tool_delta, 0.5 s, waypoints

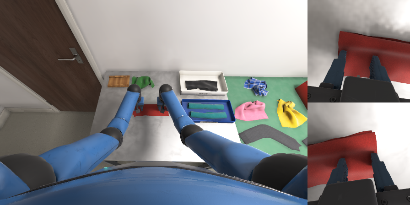R 70 874 452, 1 100 0, 100 -1 0, 45. L -113 874 451, 0 100 -1, 100 0 0, 45. Base. Head 0 60. Camera 896, 0 87 50, 100 0 0

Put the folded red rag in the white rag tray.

R499499509500500500490 L500501509500500500490 B500500500
